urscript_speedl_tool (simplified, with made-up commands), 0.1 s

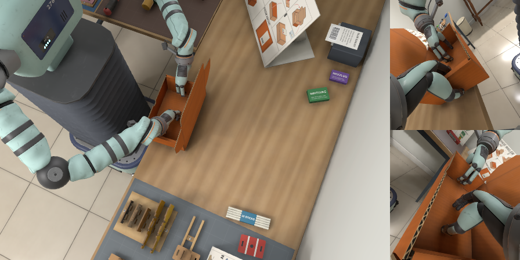R -203 1197 459, 0 100 0, 59 0 81, 51, tips 12 7 105, 17 71 106, 3 71 105. L -156 1189 598, 1 100 -3, 13 3 99, 19, tips 13 -24 103, 18 -54 103, 3 -58 103. Base. Camera 1212, -9 94 34, 100 9 0

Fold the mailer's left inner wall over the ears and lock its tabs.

right: speedl(in_tool([0.000, 0.000, 0.000, 0.00, 0.00, 0.00]), a=5)
right: rq_move(91)
right: set_thumb([0.000, 0.000, 0.000])
right: set_index([0.000, 0.000, 0.000])
right: set_middle([0.000, 0.000, 0.000])
left: speedl(in_tool([-0.010, 0.009, -0.003, 0.02, -0.31, -0.02]), a=5)
left: rq_move(255)
left: set_thumb([0.000, 0.000, 0.000])
left: set_index([0.000, 0.000, 0.000])
left: set_middle([0.000, 0.000, 0.000])
set_base([0.000, 0.000, 0.00])
